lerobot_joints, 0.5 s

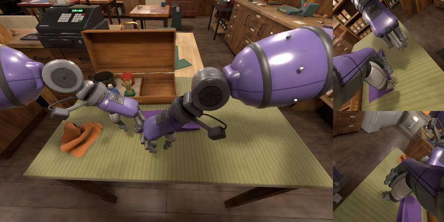R joints 138 32 -117 123 106 -32 -20, 358 32 88, 0 0 -100, -15 99 0, 19, tips 15 30 125, 23 64 125, 6 64 125, -10 40 66. L joints 137 62 -118 121 111 -42 -36, 422 134 88, 0 0 -100, -15 99 0, 18, tips 15 -30 125, 23 -63 125, 6 -64 125, -10 -40 66. Torso joints 362. Base. Head 3 48. Camera 183 4 440, 67 3 -74, 5 -100 0
{"right_j1.pos": 137.6, "right_j2.pos": 31.8, "right_j3.pos": -116.7, "right_j4.pos": 123.0, "right_j5.pos": 105.6, "right_j6.pos": -31.7, "right_j7.pos": -20.2, "right_grip.pos": 20, "right_thumb_x.pos": 15.0, "right_thumb_y.pos": 30.0, "right_thumb_z.pos": 124.8, "right_index_x.pos": 23.4, "right_index_y.pos": 63.5, "right_index_z.pos": 125.3, "right_middle_x.pos": 6.5, "right_middle_y.pos": 63.9, "right_middle_z.pos": 125.2, "right_ring_x.pos": -10.1, "right_ring_y.pos": 39.8, "right_ring_z.pos": 66.0, "left_j1.pos": 137.2, "left_j2.pos": 61.9, "left_j3.pos": -117.7, "left_j4.pos": 120.5, "left_j5.pos": 111.3, "left_j6.pos": -42.1, "left_j7.pos": -36.2, "left_grip.pos": 19, "left_thumb_x.pos": 15.0, "left_thumb_y.pos": -30.3, "left_thumb_z.pos": 124.7, "left_index_x.pos": 23.3, "left_index_y.pos": -63.3, "left_index_z.pos": 125.2, "left_middle_x.pos": 6.5, "left_middle_y.pos": -63.9, "left_middle_z.pos": 125.2, "left_ring_x.pos": -10.2, "left_ring_y.pos": -40.0, "left_ring_z.pos": 66.3, "t1.pos": 362.4, "forward.pos": 0.0, "left.pos": 0.0, "turn_left.pos": 0.0, "pan.pos": 2.7, "tilt.pos": 47.9}

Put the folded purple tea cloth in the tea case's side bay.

{"right_j1.pos": 137.9, "right_j2.pos": 31.7, "right_j3.pos": -116.8, "right_j4.pos": 123.4, "right_j5.pos": 105.2, "right_j6.pos": -31.5, "right_j7.pos": -19.6, "right_grip.pos": 19, "right_thumb_x.pos": 14.9, "right_thumb_y.pos": 30.1, "right_thumb_z.pos": 124.8, "right_index_x.pos": 23.3, "right_index_y.pos": 63.3, "right_index_z.pos": 125.3, "right_middle_x.pos": 6.5, "right_middle_y.pos": 63.9, "right_middle_z.pos": 125.3, "right_ring_x.pos": -10.1, "right_ring_y.pos": 39.8, "right_ring_z.pos": 66.2, "left_j1.pos": 137.4, "left_j2.pos": 62.2, "left_j3.pos": -117.7, "left_j4.pos": 120.9, "left_j5.pos": 111.1, "left_j6.pos": -42.2, "left_j7.pos": -36.0, "left_grip.pos": 19, "left_thumb_x.pos": 14.9, "left_thumb_y.pos": -30.4, "left_thumb_z.pos": 124.8, "left_index_x.pos": 23.2, "left_index_y.pos": -64.0, "left_index_z.pos": 125.8, "left_middle_x.pos": 6.3, "left_middle_y.pos": -64.4, "left_middle_z.pos": 125.3, "left_ring_x.pos": -10.1, "left_ring_y.pos": -40.0, "left_ring_z.pos": 66.4, "t1.pos": 362.4, "forward.pos": 115.6, "left.pos": -34.2, "turn_left.pos": -3.1, "pan.pos": 2.7, "tilt.pos": 47.9}
